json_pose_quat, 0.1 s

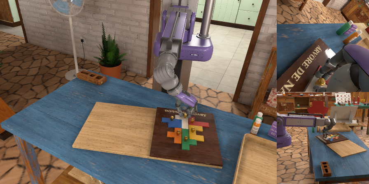R 583 66 45, 3 1 -100, -9 100 1, 15, tips 15 31 122, 24 58 122, 6 63 124, -7 29 65, -17 31 57. Camera 1398 -34 661, -83 -11 -54, -15 99 3
{"arm": {"position": [0.583, 0.066, 0.045], "rotation": [0.017, -0.047, 0.999, 0.006], "gripper": 0.015, "thumb": [0.015, 0.031, 0.122], "index": [0.024, 0.058, 0.122], "middle": [0.006, 0.063, 0.124], "ring": [-0.007, 0.029, 0.065], "little": [-0.017, 0.031, 0.057]}}

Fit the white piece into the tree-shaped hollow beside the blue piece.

{"arm": {"position": [0.583, 0.066, 0.047], "gripper": 0.032, "thumb": [0.015, 0.023, 0.122], "index": [0.024, 0.071, 0.123], "middle": [0.006, 0.072, 0.123], "ring": [-0.008, 0.029, 0.073], "little": [-0.017, 0.032, 0.066]}}
